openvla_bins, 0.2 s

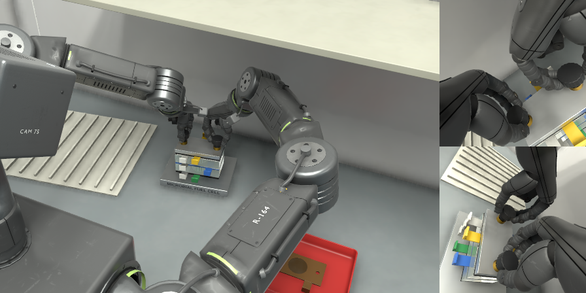R -5 -18 1075, -2 79 61, -78 -40 49, 22, tips 12 22 105, 21 56 105, 5 56 105, -8 33 55, -18 33 50. L -86 -31 1087, -5 79 61, -19 60 -78, 22, tips 13 -21 105, 20 -55 106, 5 -56 105, -8 -34 55, -18 -33 49. Base. Camera 1575, 4 -78 -62

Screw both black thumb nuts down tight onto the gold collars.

128 128 128 125 187 175 18 129 132 127 128 126 127 128 127 127 128 128 127 128 128 127 128 128 128 124 186 175 20 128 125 127 128 129 128 128 129 128 128 128 127 128 128 128 128 128 128
